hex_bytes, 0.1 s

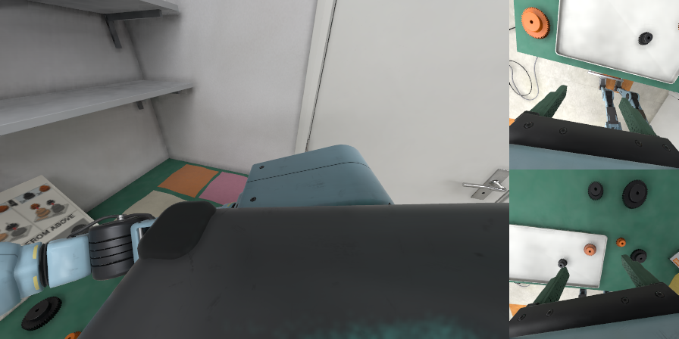R -487 420 12, 0 100 0, -1 0 100, 96. L -335 440 -292, 0 100 0, 31 0 95, 96. Base. Head -80 34. Camera 1440, 0 57 83, 100 0 0

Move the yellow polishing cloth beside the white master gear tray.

7C68228097FD80573A2528238508038027FF890266800800800800800
